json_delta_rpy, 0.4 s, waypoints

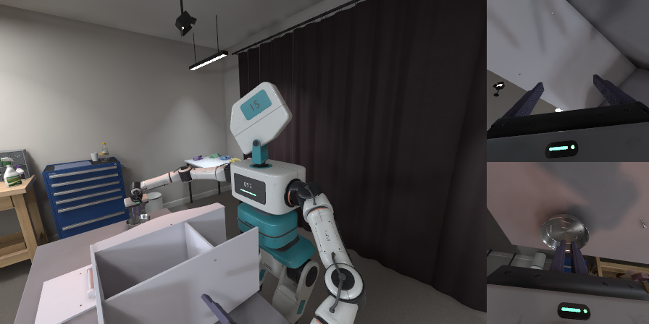R 461 -787 92, 0 -52 -85, 100 1 -1, 13. L 524 193 157, 3 -100 -2, 71 4 -70, 128. Base. Camera 681 632 703, -61 -76 -22, -77 63 -3

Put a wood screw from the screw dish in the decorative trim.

{"right": {"position": {"x": -42.8, "y": -9.4, "z": 7.8}, "rotation": {"roll": -0.1, "pitch": -0.1, "yaw": -1.7}}, "left": {"position": {"x": -1.9, "y": -0.6, "z": 1.9}, "rotation": {"roll": 0.0, "pitch": -0.2, "yaw": 0.0}}, "base": {"forward": -1.5, "left": 0.0, "turn_left": -0.1}}
